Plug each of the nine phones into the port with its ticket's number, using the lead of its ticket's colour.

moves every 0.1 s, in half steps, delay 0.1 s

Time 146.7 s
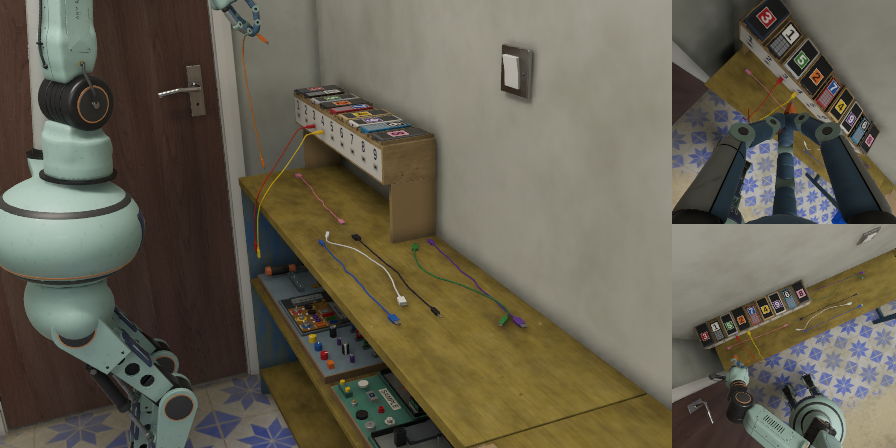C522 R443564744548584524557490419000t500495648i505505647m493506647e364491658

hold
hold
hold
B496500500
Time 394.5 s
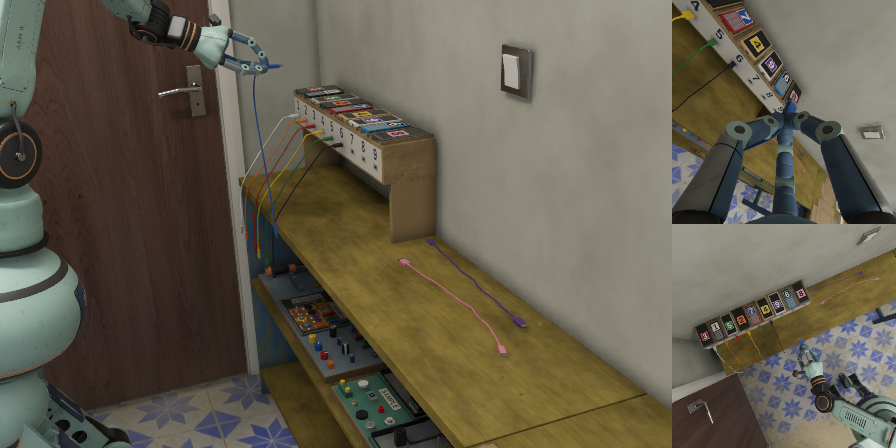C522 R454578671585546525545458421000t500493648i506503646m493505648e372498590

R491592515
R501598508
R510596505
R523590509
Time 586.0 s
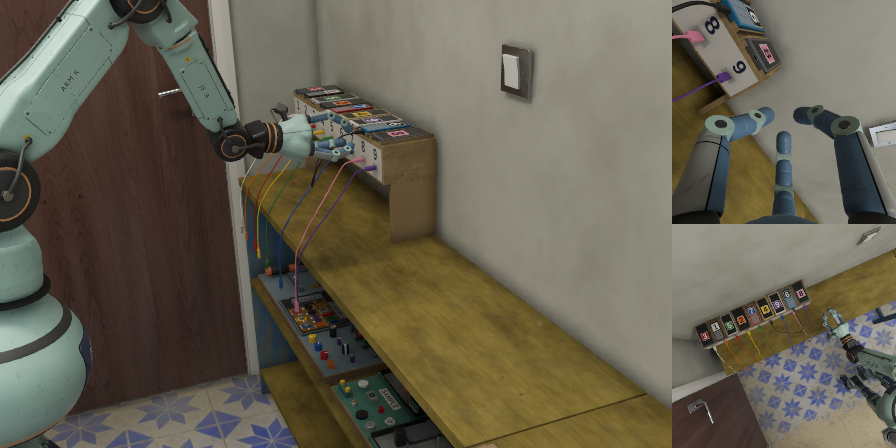C522 R495608628586523546551451429025t500479647i518510647m483510646e414519562

R431518483488474525500
R443528494488474527500
R454534501488474527500
R458538507486474525500
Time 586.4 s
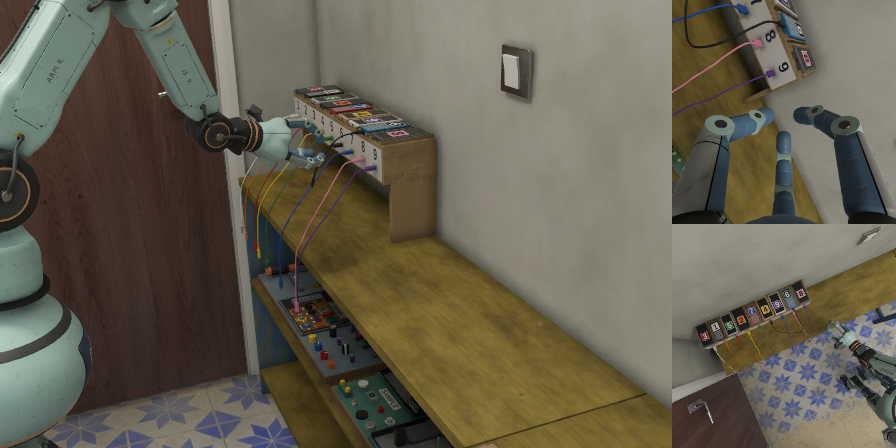C522 R481613626570542558572457445025t500479647i518510647m483510646e410512554

R458542509484476525500
R456542509480476523500
R456540509477476522500
R458540509475476520500
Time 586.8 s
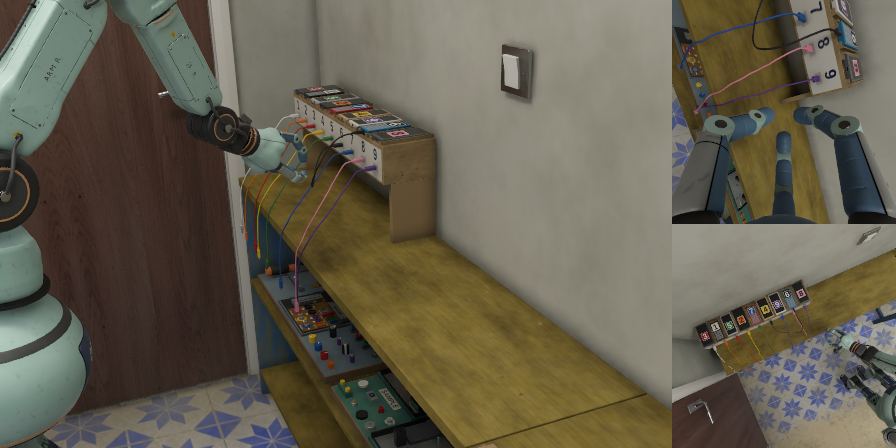C522 R471623628550561562587464465025t500479647i518510647m483510646e410511553

R458542509475478516500
R459542511471480514500
R463542514469482512500
R475542518467486510500
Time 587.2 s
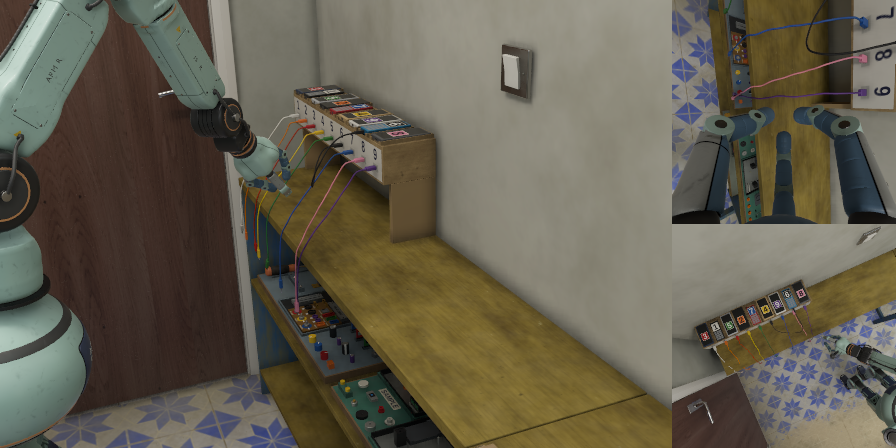C522 R462633630534578553594469486025t500479647i518510647m483510646e410513556

R483542521466492508500
R490542525464496506500
R492542529464496502500
R494544530468492498500
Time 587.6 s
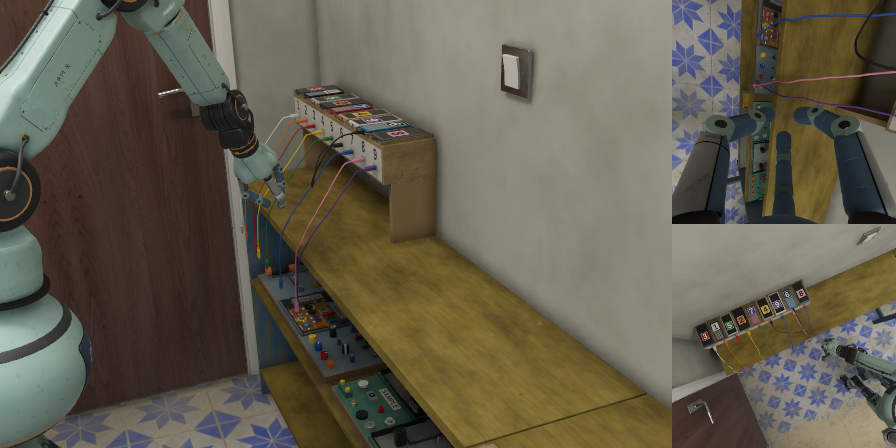C522 R459642635528590533596471498025t500479647i518510647m483510646e411520565

R496546530471488492500
R496548530477482485500
R494552530481478481500
R496554530483478479500
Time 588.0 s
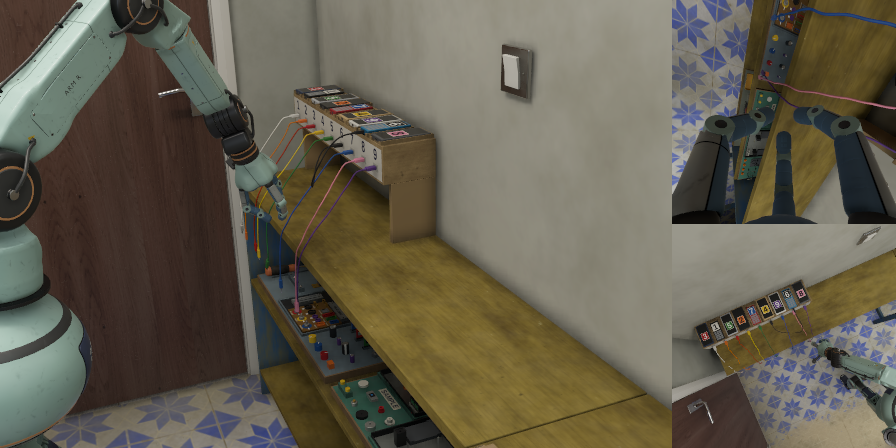C522 R458653641533592519592464516025t500479647i518510647m483510646e411530576

R502552530485480479500
R514548527489484483500
R526546524493490488500
R538542522
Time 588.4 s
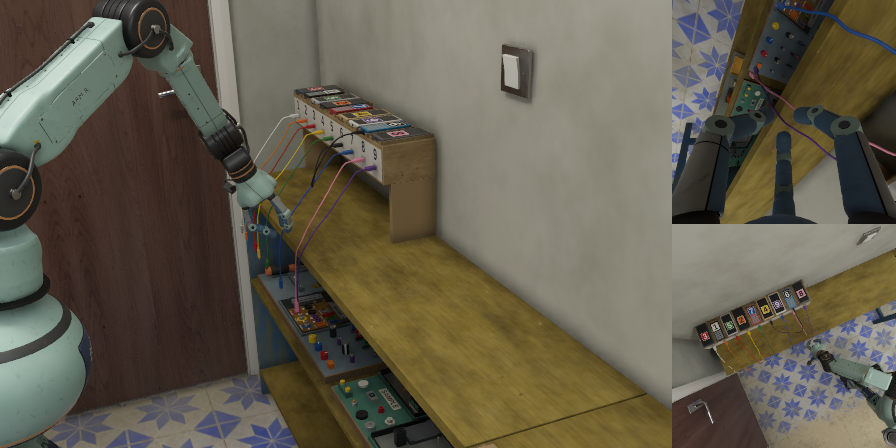C522 R462664647542589515584455531025t500479647i518510647m483510646e411542584

R545540519500498498500
R541534519
R530526522
R512516531
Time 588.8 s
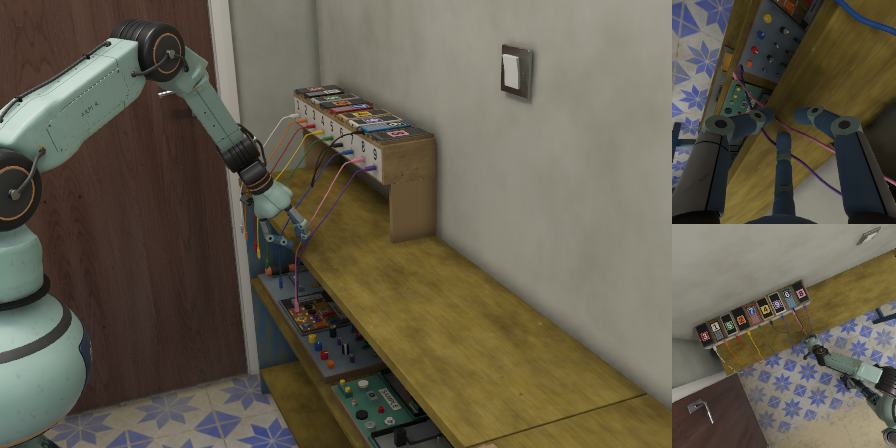C522 R470671651543589515583455531025t500479647i518510647m483510646e415552587

R497508540
R487502547
R483502549
R475500542
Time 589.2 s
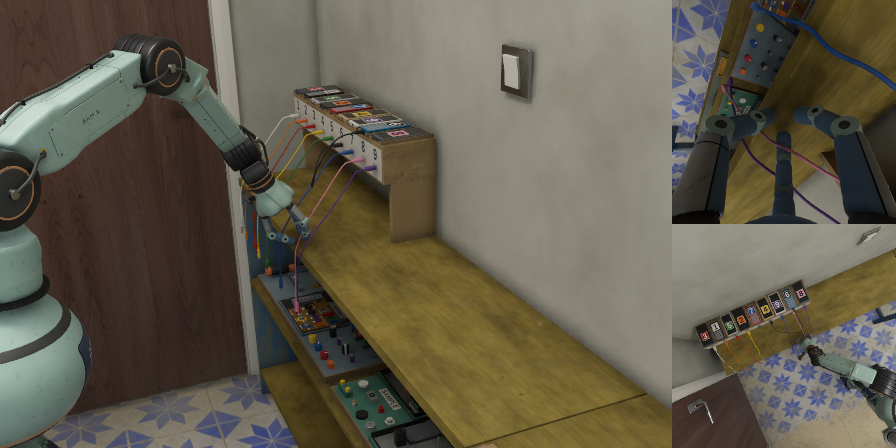C522 R468672660543589515583455532024t500481646i518510647m483510646e413558591

R466496528502500500500
R456488503
R447486483
R450500469
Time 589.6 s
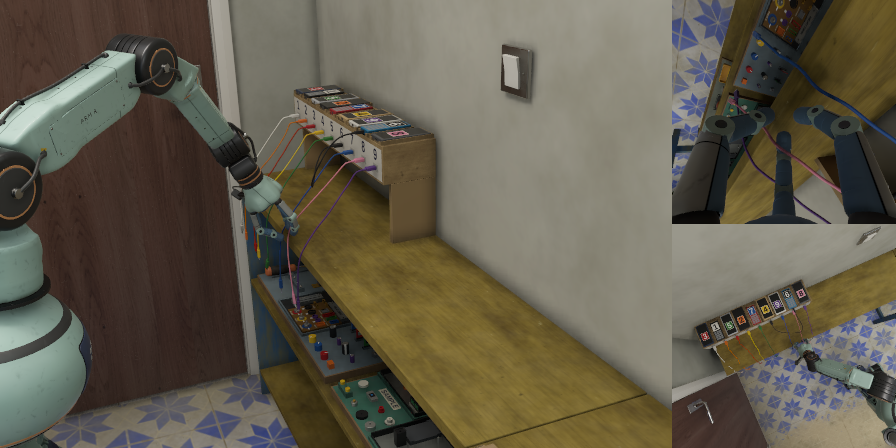C522 R459670662543589516583454531025t500480647i518510647m483510646e409554592

R455522461
R467546456
R479560457
R492566466
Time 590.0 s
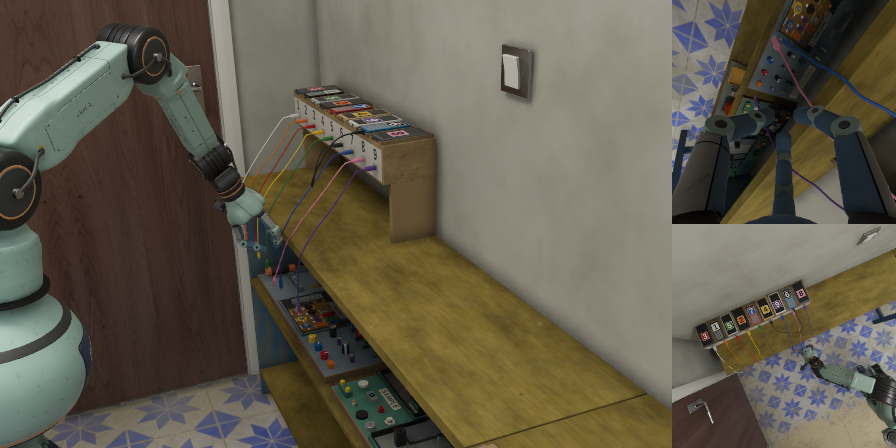C522 R451678653543589516583454531025t500480647i518510647m483510646e407553592

R499562480
R503550492
R504532500
R502514502
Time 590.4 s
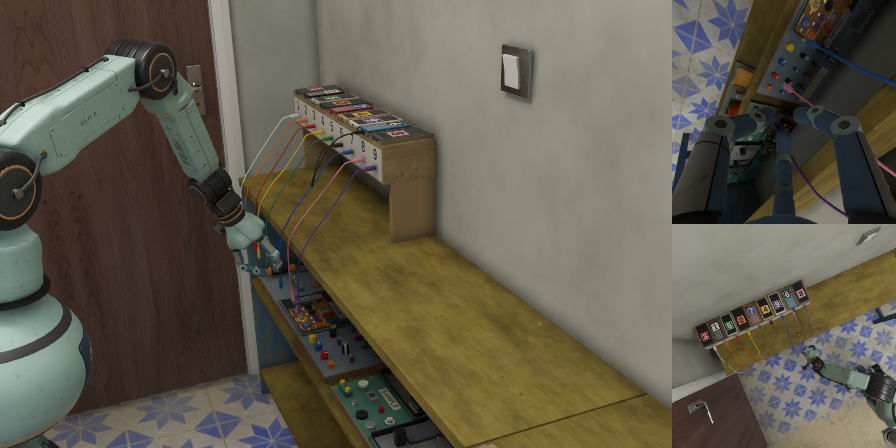C522 R451689650543589516583454531025t500480647i518510647m483510646e409560594

hold
R500500500
hold
hold
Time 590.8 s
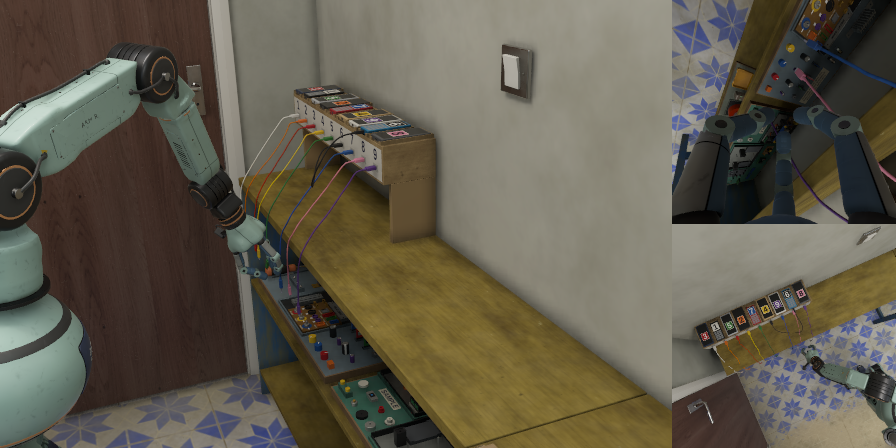C522 R451689651543589516583454531025t500480647i518510647m483510646e409561594

hold
hold
hold
hold
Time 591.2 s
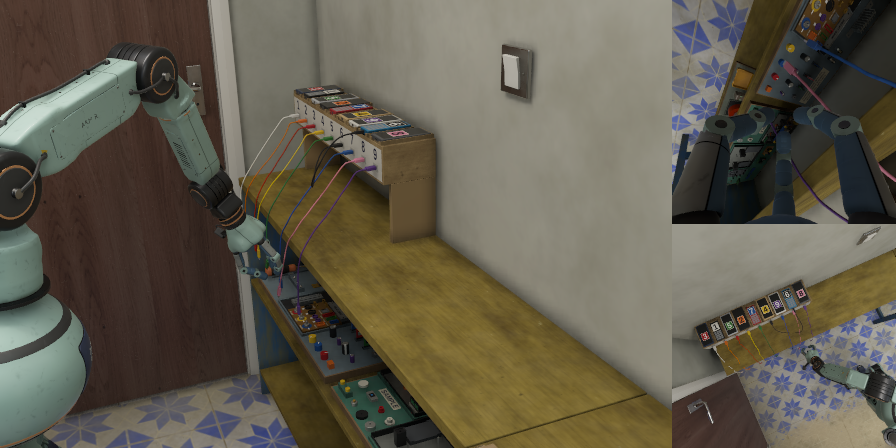C522 R451689651543589516583454531025t500480647i518510647m483510646e409561594

hold
hold
hold
hold
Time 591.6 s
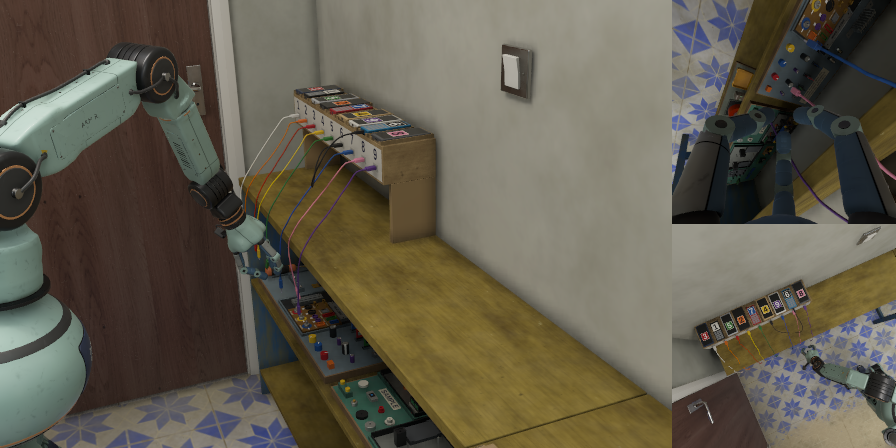C522 R451689651543589516583454531025t500480647i518510647m483510646e409561594

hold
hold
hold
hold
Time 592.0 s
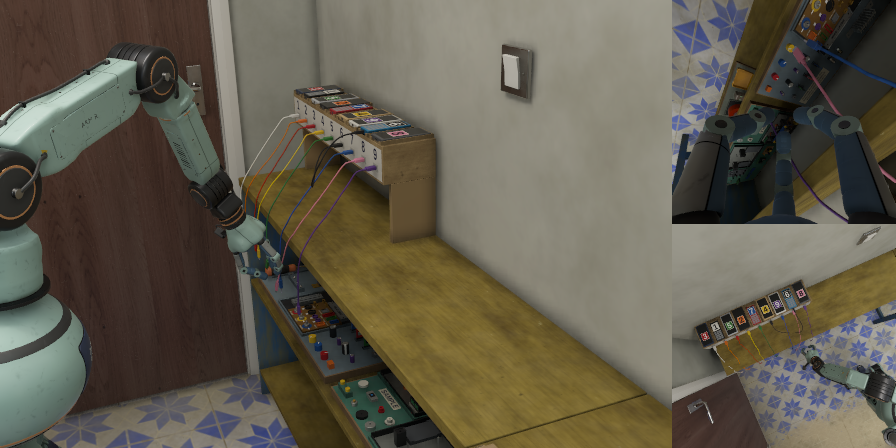C522 R451689651543589516583454531025t500480647i518510647m483510646e409561594

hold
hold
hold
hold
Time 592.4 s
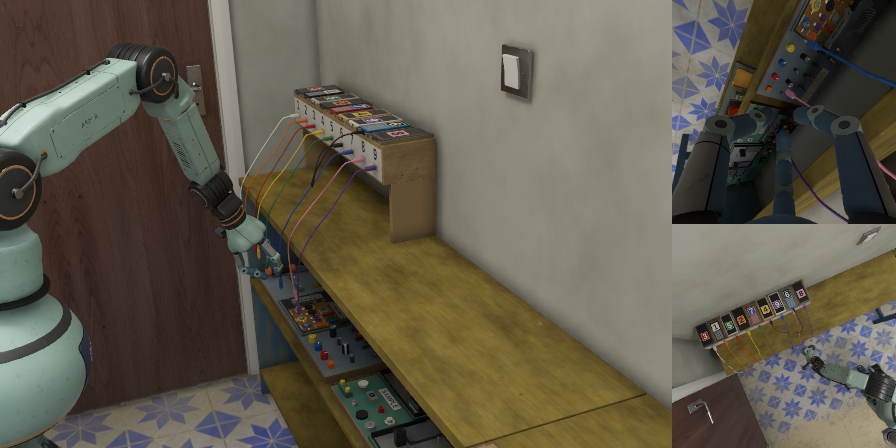C522 R451689651543589516583454531025t500480647i518510647m483510646e409561594

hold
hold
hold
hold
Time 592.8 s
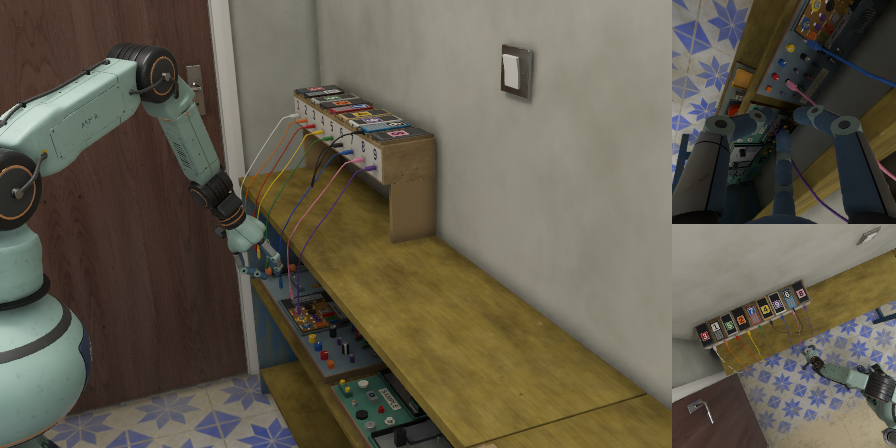C522 R451689651543589516583454531025t500480647i518510647m483510646e409561594

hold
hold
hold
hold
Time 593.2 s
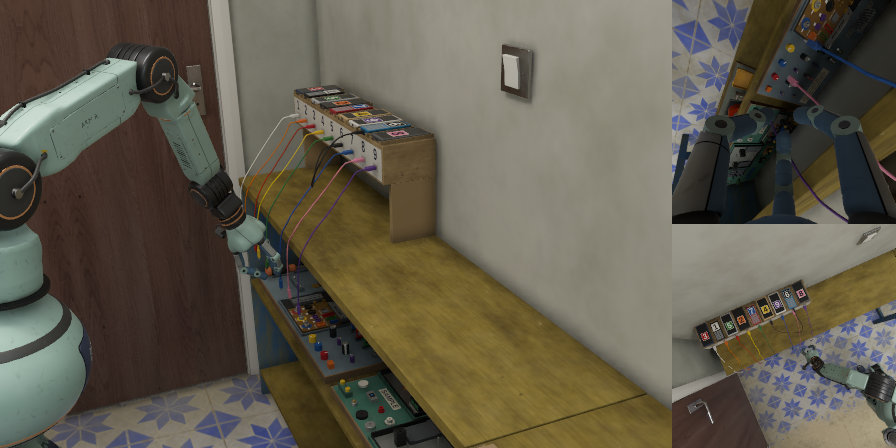C522 R451689651543589516583454531025t500480647i518510647m483510646e409561594

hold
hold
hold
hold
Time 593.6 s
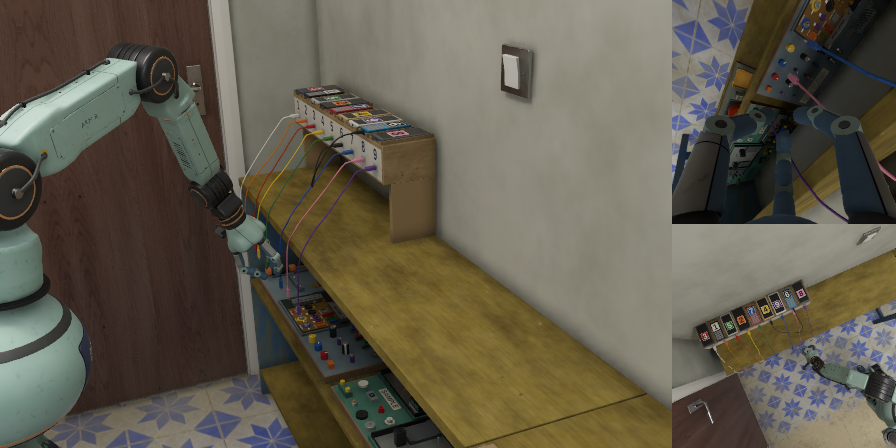C522 R451689651543589516583454531025t500480647i518510647m483510646e409561594

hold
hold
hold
R502506504500496502500
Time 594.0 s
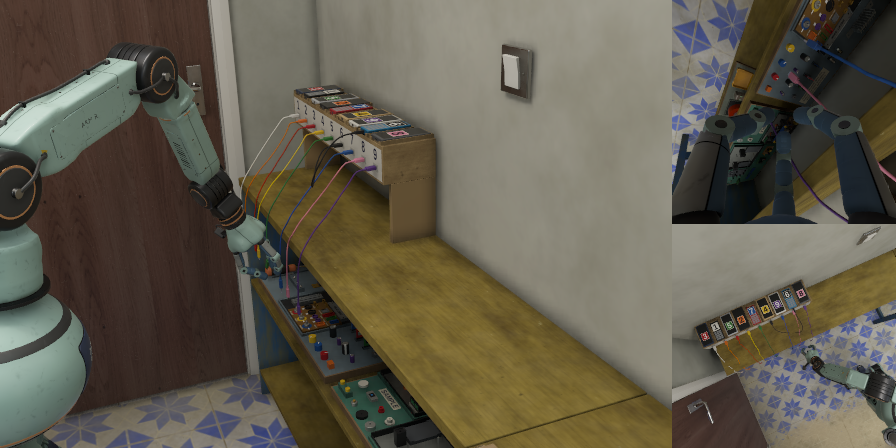C522 R451689651543589516583454531025t500480647i518510647m483510646e409561594

R505514508500490502500
R509524513500482504500
R513532517502476506500
R515536519502474506500
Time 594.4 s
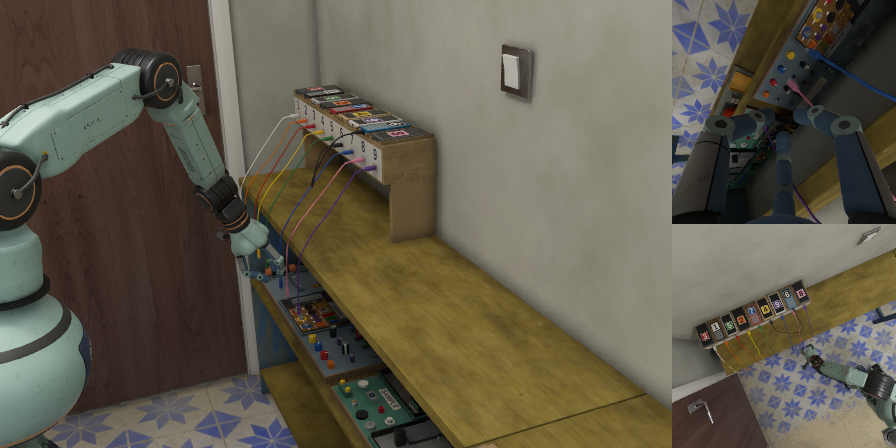C522 R453694653538590521580457541025t500480647i518510647m483510646e412565594

R511536521500474506500
R511530519500478506500
R511524517502482506500
R511520513502486504500
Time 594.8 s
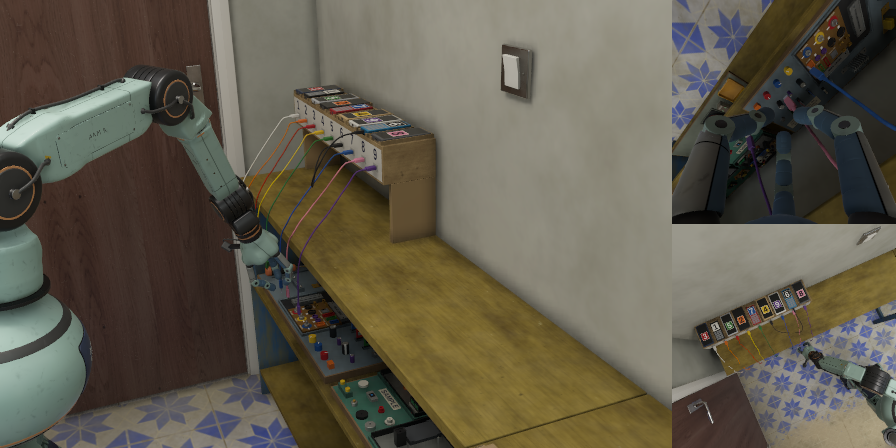C522 R455701658530591527575460553025t500480647i518510647m483510646e415573593

R513516513500490502500
R513512515500494500500
R515508515
R513506509500498500500
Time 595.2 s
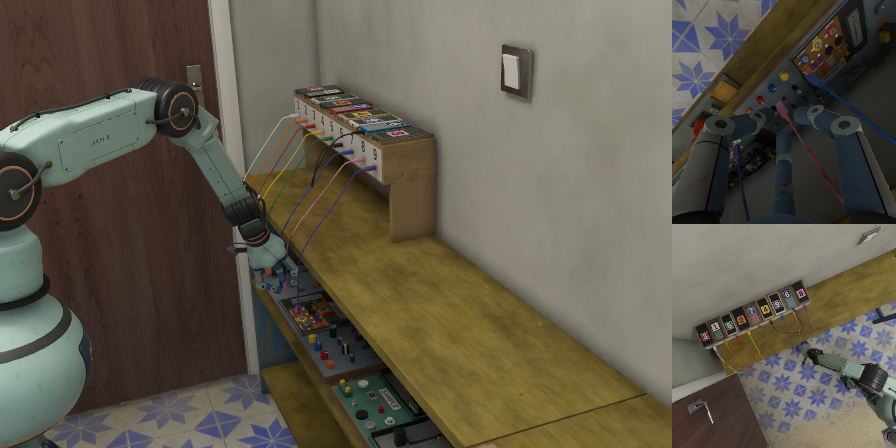C522 R458704661528592529572460557025t500480647i518510647m483510646e417578593

R509504507
hold
hold
hold
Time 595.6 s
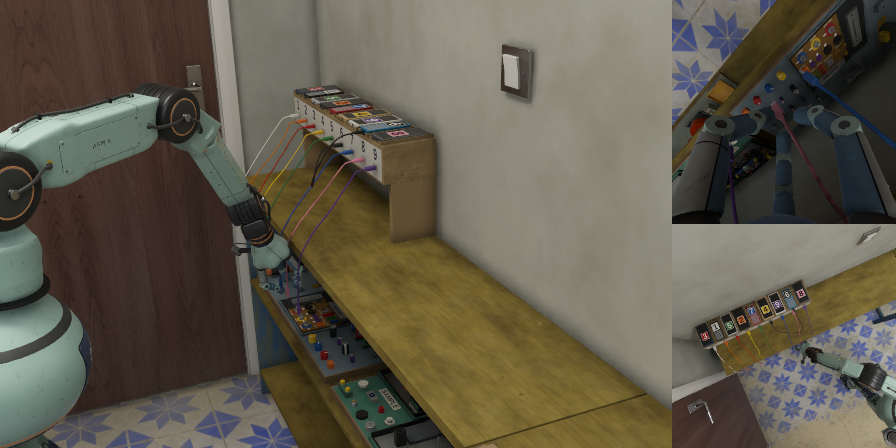C522 R459704662527592529572460557025t500480647i518510647m483510646e417580593

Rt500505500i495497500m504498500
hold
Rt500506500i495497500
Rt500505500i495497500m504498500
Rt500505500i495497500
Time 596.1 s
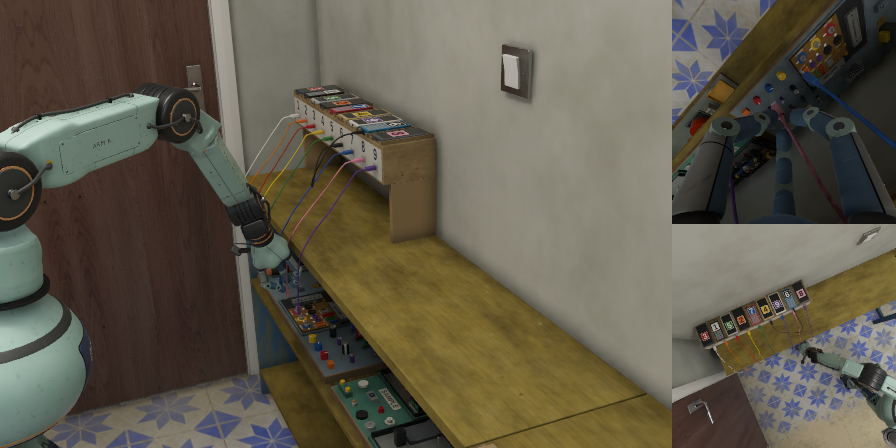C522 R459704662527592529572460557014t500486647i513507647m486508646e417579593

Rt500506500i495497500m504498501
Rt500505499i495497499m504498500
Rt500506500i495497500m505497500
Rt500501499i495496499m505497499
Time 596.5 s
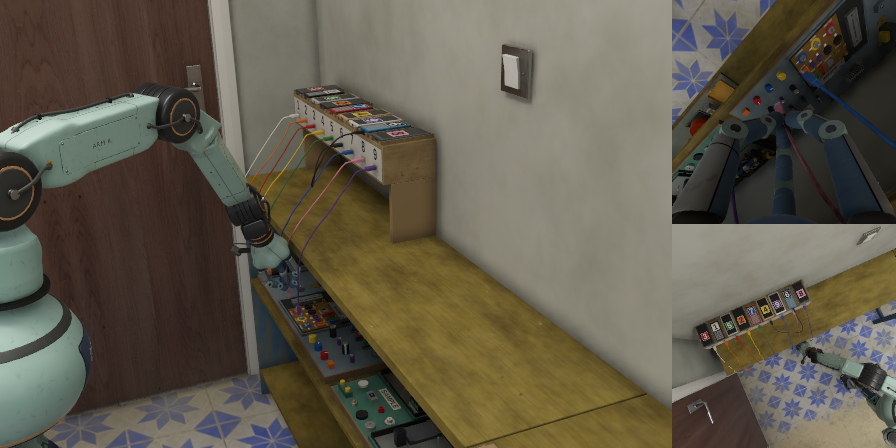C522 R459704662527592529572460557004t500491647i508505647m491506647e417579593

Rt500500499i499498499m505497500
Rm506497499
Rm506497499
Rm506496499
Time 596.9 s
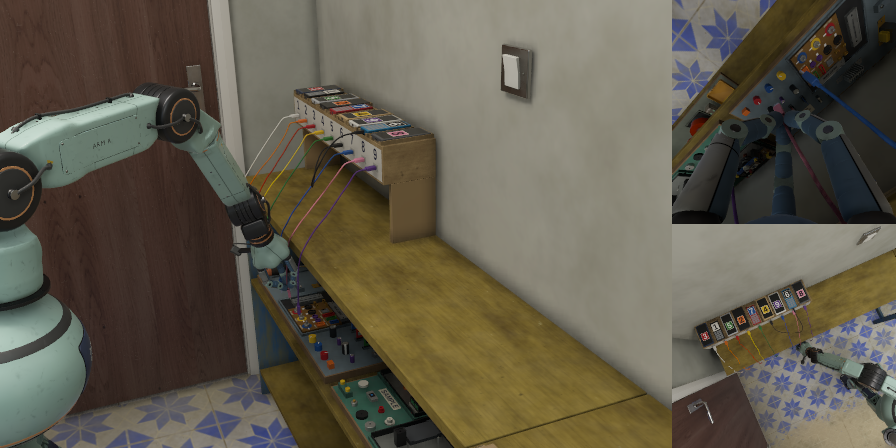C522 R459704662527592529572460557002t500490647i509504648m494504648e417579593

Rt500504498i492497496m505497497
Rt500507497i487495494m508495494
hold
Rt500504498i490497495m506497496
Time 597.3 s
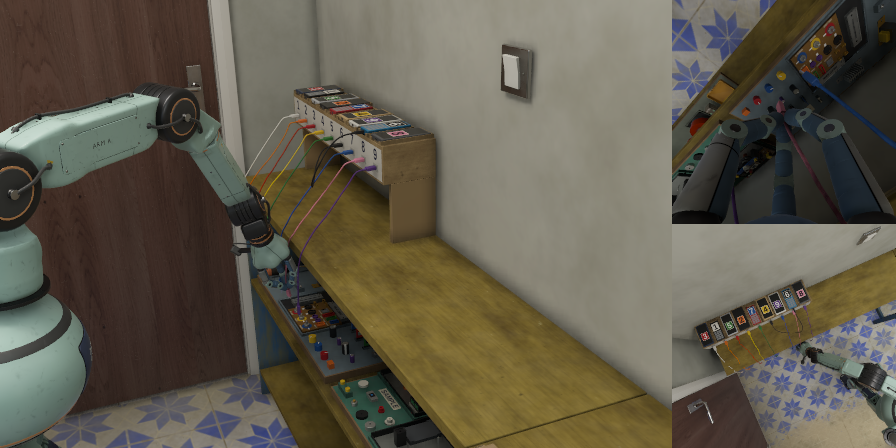C522 R459704662527592529572460557000t500492646i509503648m495502647e417579593

Rt500503499i491497496m506497497
hold
hold
hold
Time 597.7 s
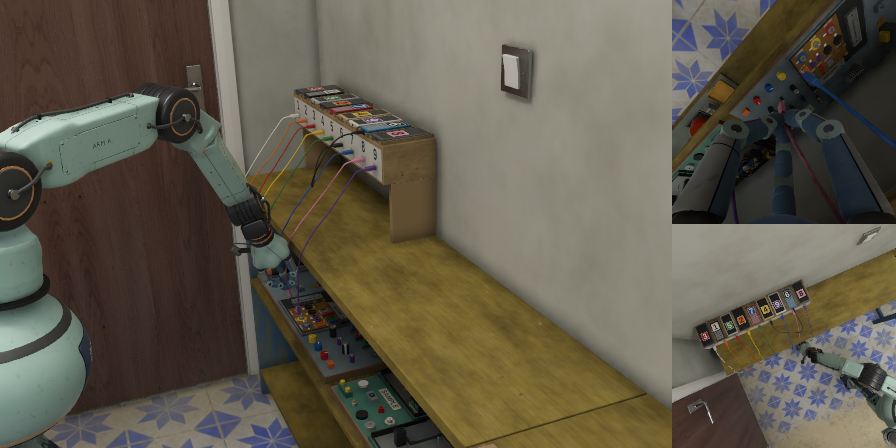C522 R459704662527592529572460557000t500492646i509503648m495503648e417579593

Rm506497496
hold
Rm507497496
Ri490496495
Rt500504498m507496496
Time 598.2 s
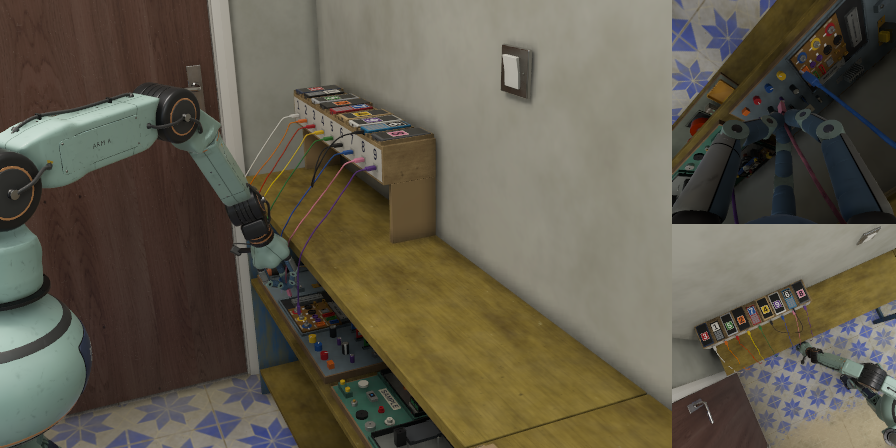C522 R459704662527592529572460557000t500492646i509503648m495503648e417579593

hold
Rt500505497i488495494m509495494
R500498500
R500492498
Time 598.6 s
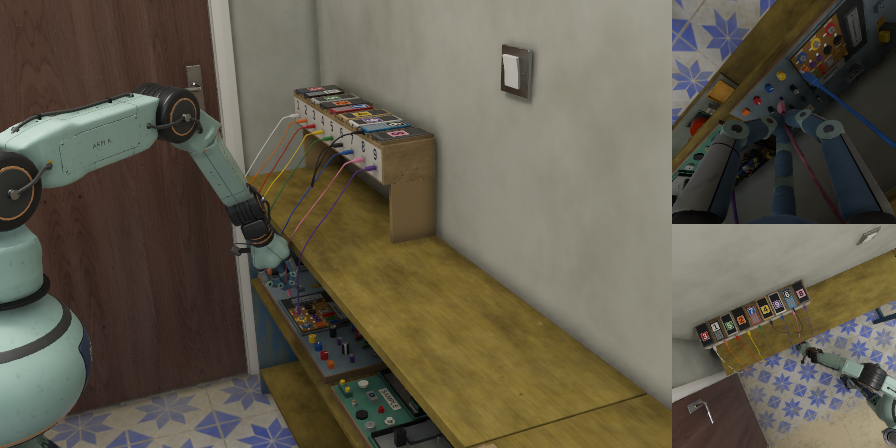C522 R459704662527592529572460557000t500492646i509503648m495503647e417579593

R498488498
R496482498
R494476496
R496480494
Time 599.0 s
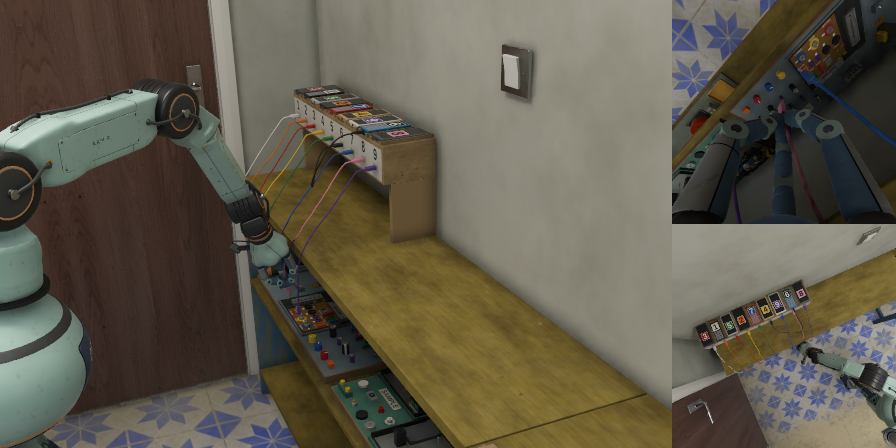C522 R458701661528592529572460557000t500492646i509503648m494502647e417575593

R498490498
hold
hold
hold
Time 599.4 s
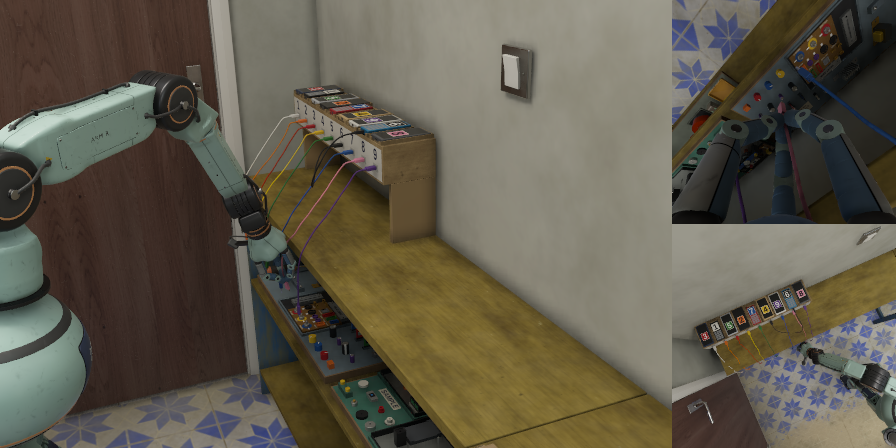C522 R458699661527592529572460557000t500492646i509503648m494502647e417574593

hold
R498494498498498500500
R494486496498494498500
R488474497496488494500
R482464493491484493500
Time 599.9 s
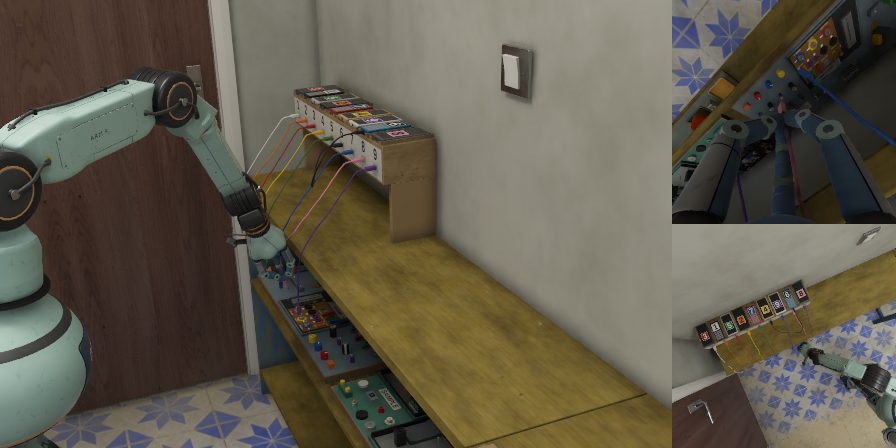C522 R457696660528592529568460561000t500492646i509503648m494502647e416570593

R475452492487478491500
R473444490485474489500
R473442488483472487500
R475444488483472487500
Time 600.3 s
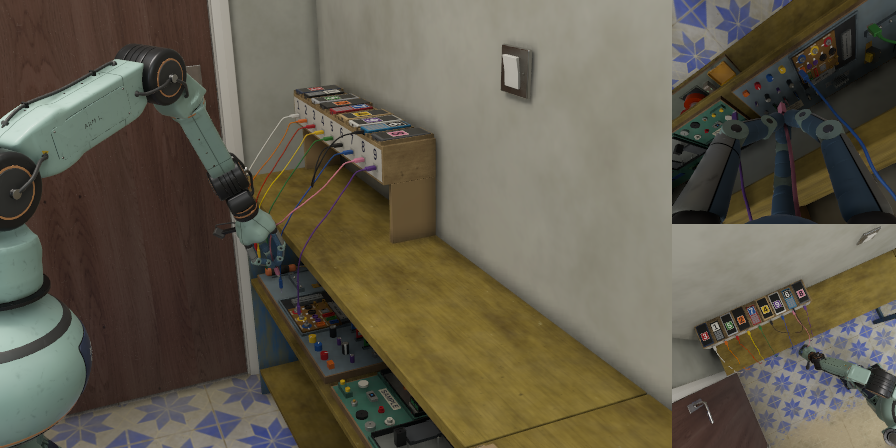C522 R451685658530592525552462576000t500492646i509503648m494502647e412558592

R483446487483472485500
R487454487481472485500
R493458488481472485500
R497460488483474483500
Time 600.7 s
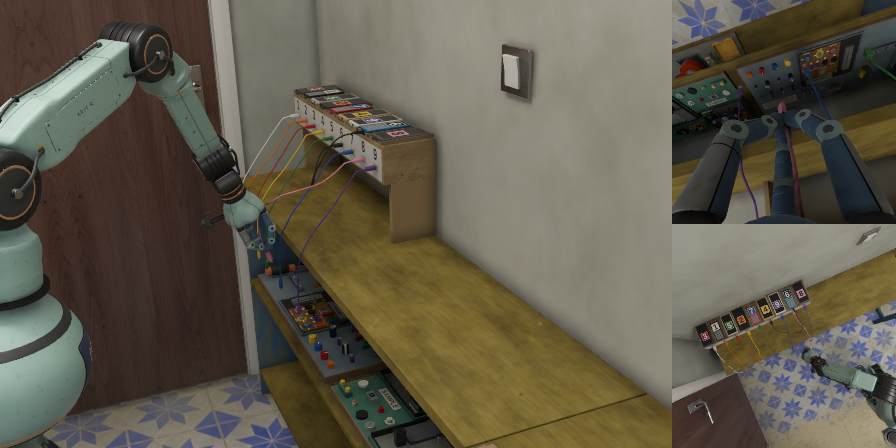C522 R449674655536591520530468590000t500492646i509503648m494502647e408549590

R499462486483474483500
R499464488483472483500
R499462488483472483500
R499462486481474483500
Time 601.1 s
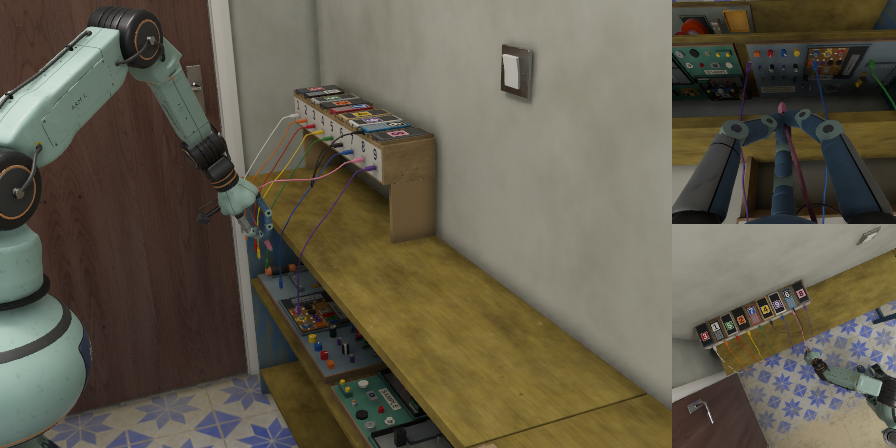C522 R449666652543589517507478597000t500492646i509503648m494502647e405542589

R499462486481474483500
R499464486483474483500
R501464488483474481500
R499464488483472481500
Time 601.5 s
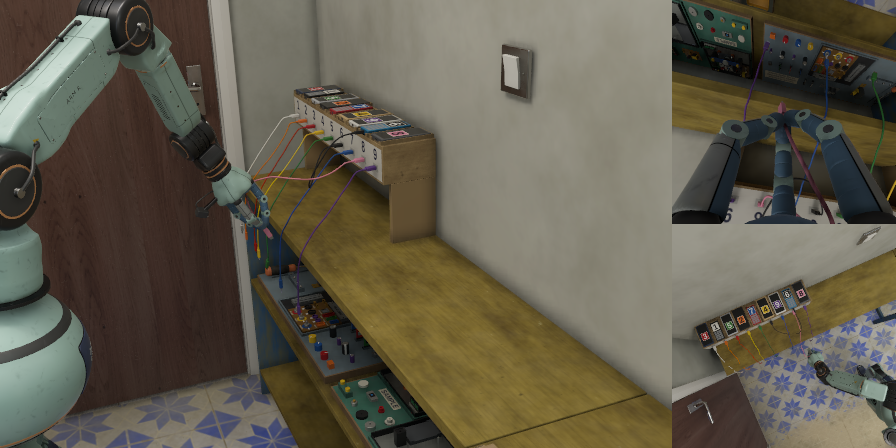C522 R449657649551584515485492599000t500492646i509503648m494502647e402537586

R499464488483472483500
R501462488483474483500
R505464490481476481500
R508464493481476479500
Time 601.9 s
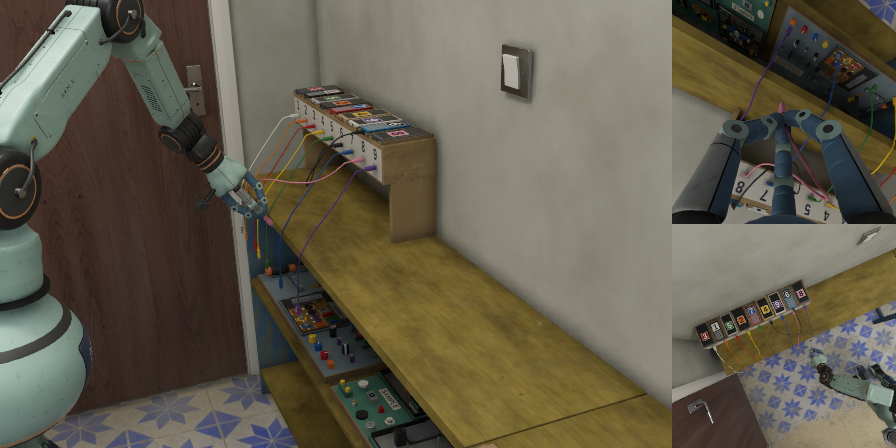C522 R450649647559579515465508593000t500492646i509503648m494502647e399531584

R510466495481478479500
R512466497481478479500
R516466497480478477500
R516466497480480477500
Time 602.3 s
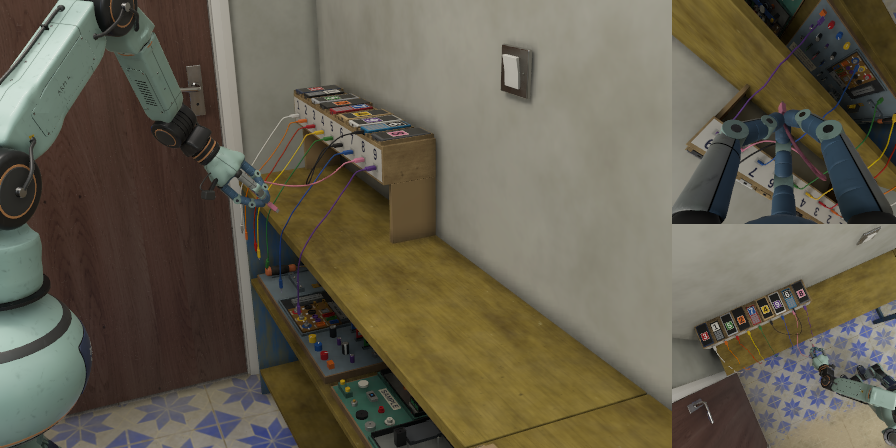C522 R453642646568571515452527584000t500492646i509503648m494502647e398529582

R516466497480480477500
R516466499480478477500
R516466499480478475500
R516466497480480475500
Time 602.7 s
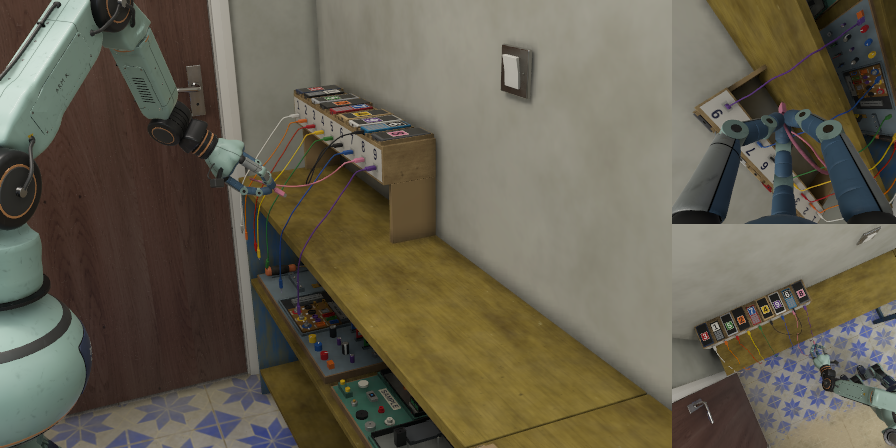C522 R456634646577561517446548570000t500492646i509503648m494502647e397527581

R516466497482480477500
R518466497480478477500
R518466497480478477500
R518468499480480477500
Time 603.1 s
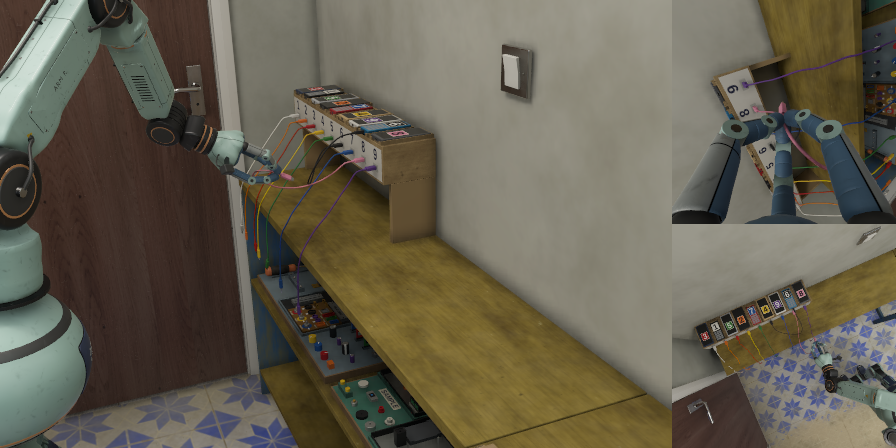C522 R460626645583551522446566553000t500492646i509503648m494502647e397524579

R518470499480480477500
R522470499480482475500
R530474500480482475500
R536480502480484473500
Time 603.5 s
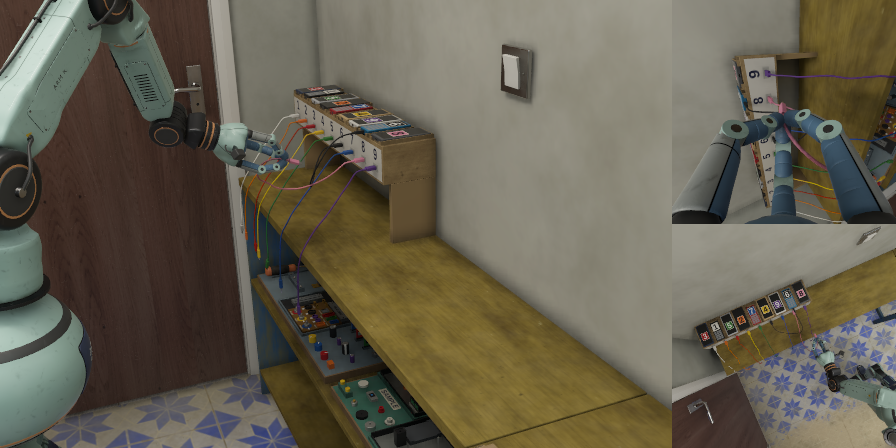C522 R465619645587540528452581534000t500492646i509503648m494502647e398524578

R544484505480488471500
R549488507480490471500
R555492508480490471500
R557494508482490471500
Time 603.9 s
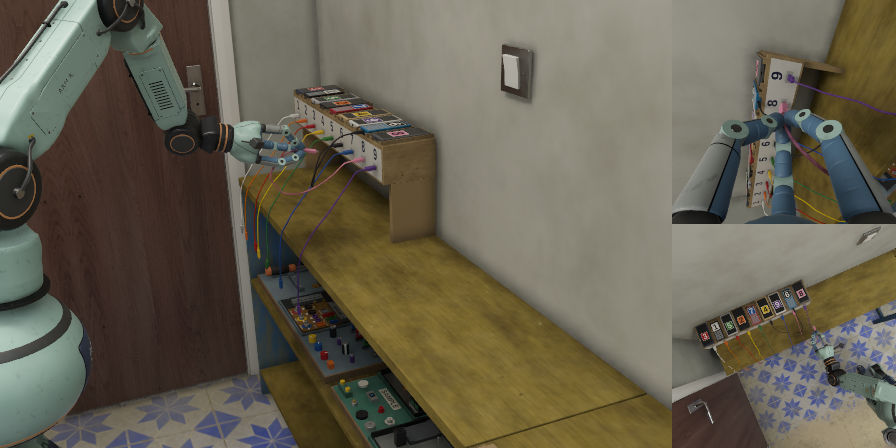C522 R476616647592525531469593517000t500492646i509503648m494502647e403528579

R557496508482492475500
R553498511484494477500
R553498511489494481500
R549502513493496488500
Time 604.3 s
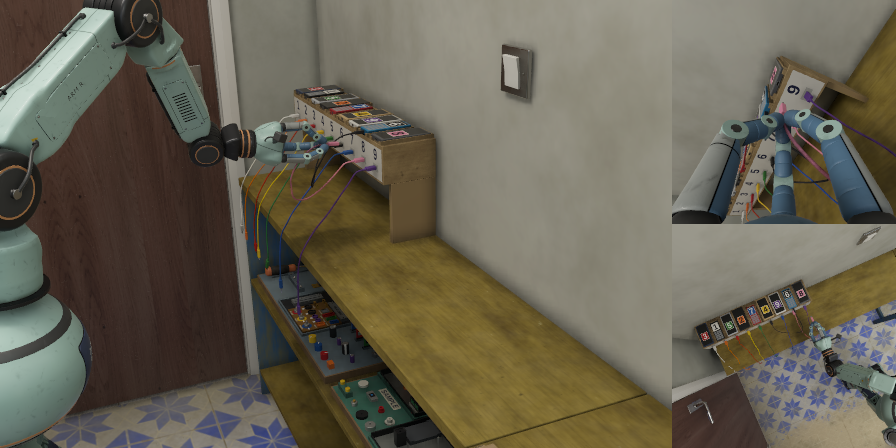C522 R488615649593513533484599504000t500492646i509503648m494502647e410535581

R547504515495498492500
R543504515
R535506512
R529502510
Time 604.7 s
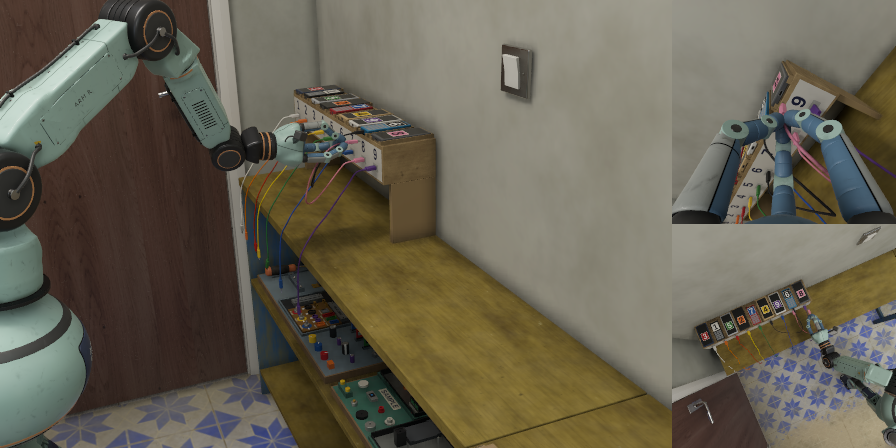C522 R497616652594511534488599502000t500492646i509503648m494502647e414541582

R518502507
R512502505
hold
hold
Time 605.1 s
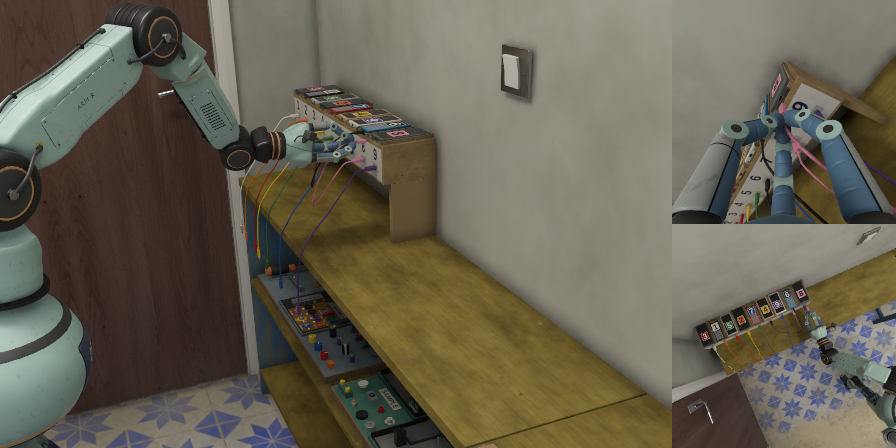C522 R501617653593511534488599502000t500492646i509503648m494502647e416543582

hold
R500500500
R504500500502500498500
R506500502504500498500
R508502501504500496500
